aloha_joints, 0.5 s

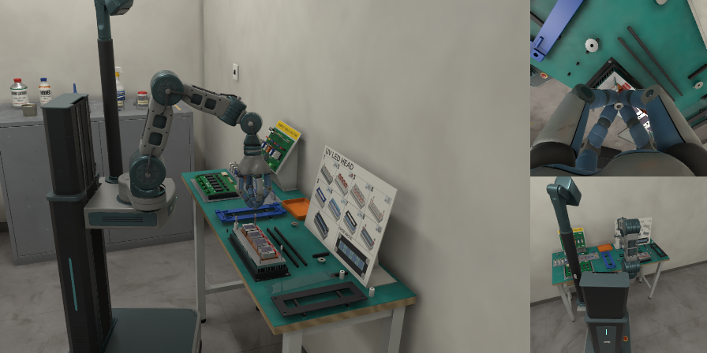R joints 66 -79 8 113 20 56 67, 473 -149 133, 6 -18 -98, 32 -93 19, 10, tips 0 -14 157, 13 0 157, 0 15 157, -15 0 157. Torso joints 537. Base. Camera 448 -1642 792, 4 93 -36, 100 -3 3
[1.153, -1.378, 0.140, 1.969, 0.348, 0.986, 1.166, 0.06, 0.000, -0.014, 0.157, 0.013, 0.000, 0.157, 0.000, 0.015, 0.157, -0.015, 0.000, 0.157, 0.537, 0.000, 0.000, 0.000]

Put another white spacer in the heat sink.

[1.157, -1.375, 0.179, 1.998, 0.318, 0.919, 1.196, 0.00, 0.000, -0.011, 0.156, 0.009, 0.000, 0.155, 0.000, 0.010, 0.155, -0.009, 0.000, 0.154, 0.537, 0.000, 0.000, 0.000]
